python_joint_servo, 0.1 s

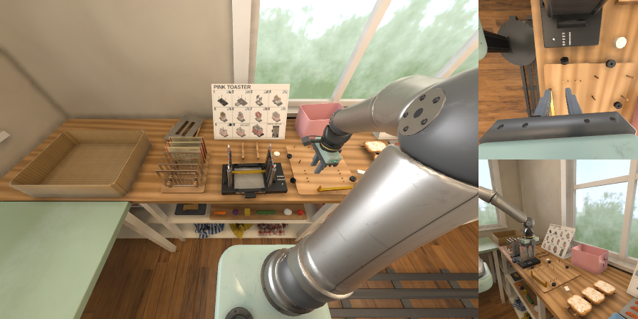R joints 45 9 22 122 -4 50 -114, 395 -160 968, 0 0 -100, 100 7 0, 28. Torso joints 474. Base. Camera 9 150 1481, 64 0 -77, 0 -100 0
arm.servo_j([0.789, 0.150, 0.392, 2.136, -0.072, 0.867, -1.996])
arm.gripper.move(0.028)
torso.move(0.474)
base.move(0.000, 0.000, 0.000)

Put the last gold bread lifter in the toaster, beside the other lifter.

arm.servo_j([0.922, 0.233, 0.405, 2.119, -0.122, 0.811, -2.092])
